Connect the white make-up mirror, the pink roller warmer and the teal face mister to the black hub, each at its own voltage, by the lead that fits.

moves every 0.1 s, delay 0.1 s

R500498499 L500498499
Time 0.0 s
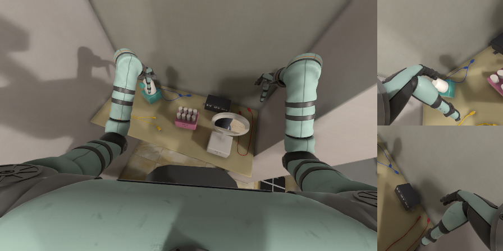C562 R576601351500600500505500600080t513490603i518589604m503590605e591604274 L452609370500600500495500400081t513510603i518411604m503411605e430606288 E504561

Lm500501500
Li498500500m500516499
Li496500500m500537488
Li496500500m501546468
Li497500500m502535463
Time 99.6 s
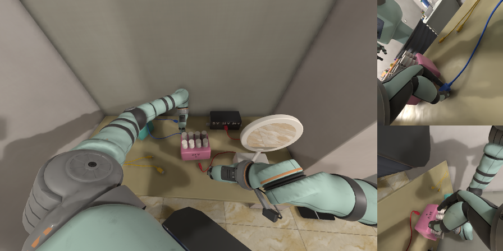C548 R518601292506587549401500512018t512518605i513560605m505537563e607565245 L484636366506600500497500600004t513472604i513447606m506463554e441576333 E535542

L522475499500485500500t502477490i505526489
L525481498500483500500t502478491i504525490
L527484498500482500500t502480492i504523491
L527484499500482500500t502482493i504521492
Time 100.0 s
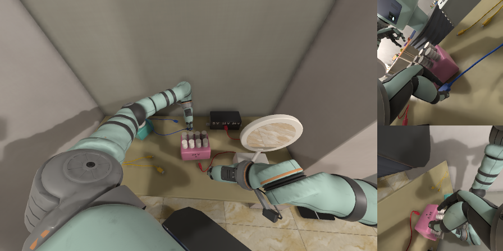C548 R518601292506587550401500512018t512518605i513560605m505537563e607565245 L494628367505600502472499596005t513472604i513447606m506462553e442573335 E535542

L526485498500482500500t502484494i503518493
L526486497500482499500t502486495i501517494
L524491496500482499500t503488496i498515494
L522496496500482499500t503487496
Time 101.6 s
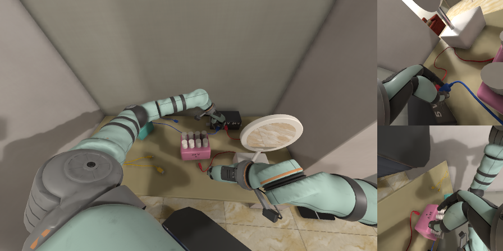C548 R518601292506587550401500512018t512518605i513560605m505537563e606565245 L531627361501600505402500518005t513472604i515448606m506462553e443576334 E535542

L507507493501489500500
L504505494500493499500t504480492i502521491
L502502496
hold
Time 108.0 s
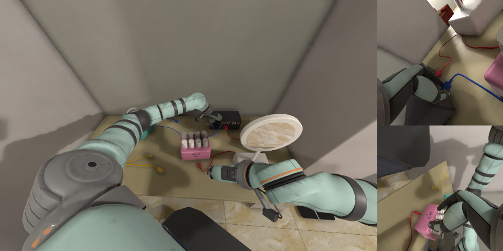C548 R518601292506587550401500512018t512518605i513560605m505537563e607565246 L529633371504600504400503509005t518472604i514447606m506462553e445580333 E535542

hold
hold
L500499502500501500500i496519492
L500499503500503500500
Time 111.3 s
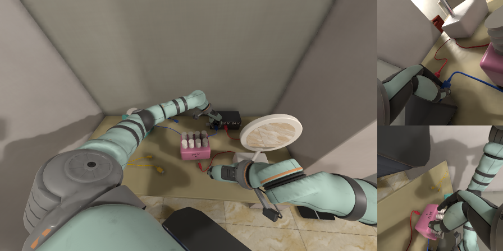C548 R518601292506587550401500512018t512518605i513560605m505537563e606565245 L528633371504600503403503523003t519470604i512446606m506462553e447580333 E535542

L498499500i503521492
Lt499484494
Lt500483494
Lt500487495i501517494
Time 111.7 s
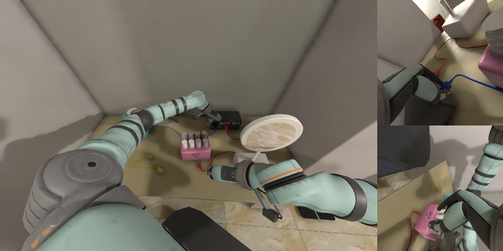C548 R518601292506587550401500512018t512518605i513560605m505537563e606565246 L528633371504600503403503522004t518471604i515446606m506462553e447580333 E535542

L500498500t500495499i500506499
Lt499500500i500499500
L500498499t499501500i499499500
Lt499501500i499498500
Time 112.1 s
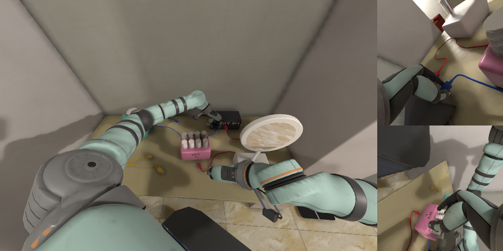C548 R518601292506587550401500512018t512518605i513560605m505537563e606565245 L528633371504600503403503522007t518473604i515444607m506462553e447580333 E535542

Lt500502500i500498500
Lt499506499i500495499m500500501
L500496498t497509500i499495499m500501505
L500492497t496507500i498497499m499501506
L504486496500498500500m499500505
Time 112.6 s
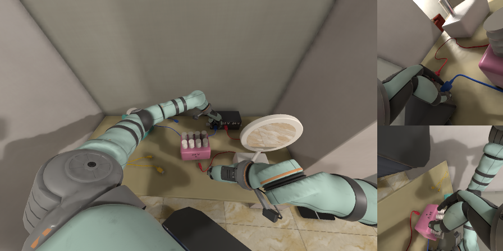C548 R518601292506587550401500512018t512518605i513560605m505537563e606565245 L528633371504600503402503522014t517478604i515440606m506462554e447580333 E535542

L509482494500496501500t498502500m500500505
L516483491501493501500e505488505
L521486490501490502500e509489505
L519490492501491502500t499500500m500500501
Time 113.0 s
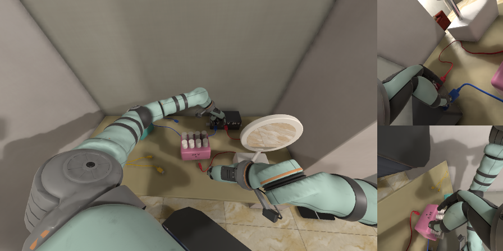C548 R518601292506587550401500512018t512518605i513560605m505537563e607565245 L533626368502600504401501514019t514482604i513439605m506463561e448575335 E535542

L513493494501494500500i500501500
L506495497
hold
L500498499500500500500
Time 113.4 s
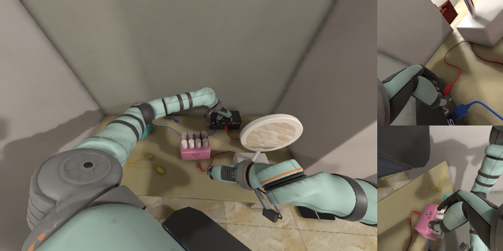C548 R517601292506587550401500512018t512518605i513560605m505537563e606565245 L538624367501600505400500506018t513482604i513440605m506463562e449574335 E535542

hold
L500499498t500498500i500502500
L496500497500499500500t500494499i500506499
L492502497500497501500t500499500i500501500
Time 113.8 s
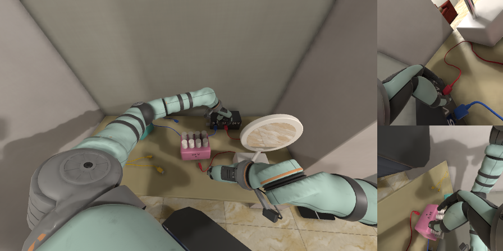C548 R517601292506587550401500512018t512518605i513560605m505537563e606565245 L537624366501600505400500505015t513480604i513442605m506463562e449574335 E535542

L487505496500495501500
L482508495500493500500
L481511496500493500500
L485513496500495500500
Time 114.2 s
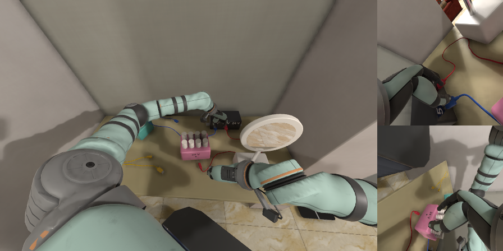C548 R518601292506587550401500512018t512518605i513560605m505537563e606565245 L530628365499600505400500496016t513480604i513441605m506463562e441575334 E535542

L492512497500497500500
L498509498
L500506498
L500503498
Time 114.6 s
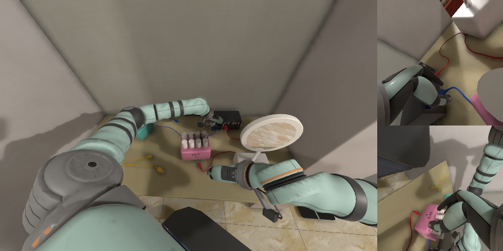C548 R518601292506587550401500512018t512518605i513560605m505537563e606565245 L528633364499600505400500493016t513480604i513441605m506463562e440577333 E535542

hold
hold
L501498499
hold
Lt500498500i500503500
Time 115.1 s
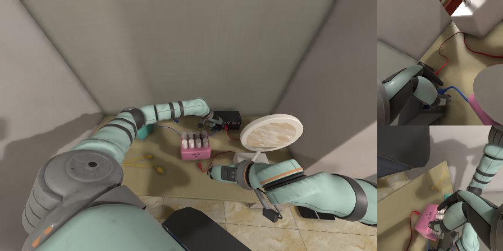C548 R518601292506587550401500512018t512518605i513560605m505537563e606565245 L528634365499600505400500493016t513480604i513441605m506463562e440577333 E535542

Lt500496500i500505500
Li500505500
Lt500496500i500505500
Lt500497500i500505500
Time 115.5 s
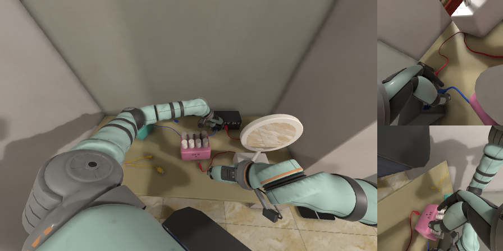C548 R518601292506587550401500512018t512518605i513560605m505537563e606565245 L528634364499600505400500493010t513477604i513446606m506463562e440577333 E535542

Lt500497500i500506500
Lt500496500i501506500
Li501506500
Lt500498500i501504499
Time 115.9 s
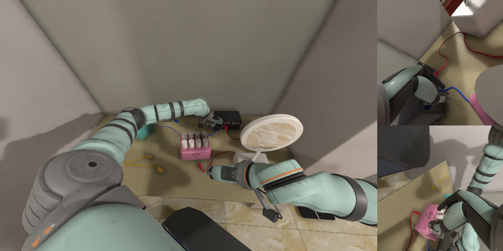C548 R518601292506587550401500512018t512518605i513560605m505537563e606565245 L528634364499600505400500493004t513474604i514451606m506463562e440577333 E535542

Lt500493498i501509496m500500499
Lt501488496i502512494m500500497
Lt501486496i502514495
Lt501487496i502512496m500500497
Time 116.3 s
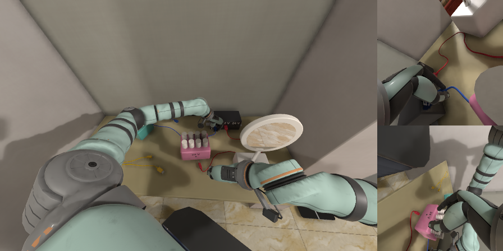C548 R518601292506587550401500512018t512518605i513560605m505537563e606565245 L528634364499600505400500493000t513471604i515456604m506463560e440577333 E535542

Lt501491497i501508497m500500497
hold
Li500508497m500500497
Lt501490497i501510496
